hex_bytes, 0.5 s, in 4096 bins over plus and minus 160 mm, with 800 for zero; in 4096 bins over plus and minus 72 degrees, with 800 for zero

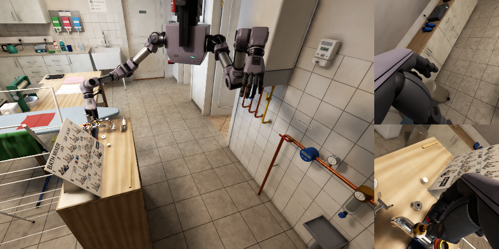R -637 692 1081, -2 100 -1, 44 0 -90, 9, tips 14 33 125, 21 53 125, 5 60 126, -12 42 59, -27 39 53. L 260 301 721, 0 100 0, 27 0 96, 96, tips 15 12 123, 26 -105 124, 5 -106 125, -16 -106 122, -40 -102 103. Base. Camera 831, 1 57 82, 100 -3 0

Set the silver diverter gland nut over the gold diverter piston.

91790781A80F809BC19008077757F78138807E480088E7FB8037EF8318037F582E800800800800800800000800800800800800800800800800800800800800800800800800800
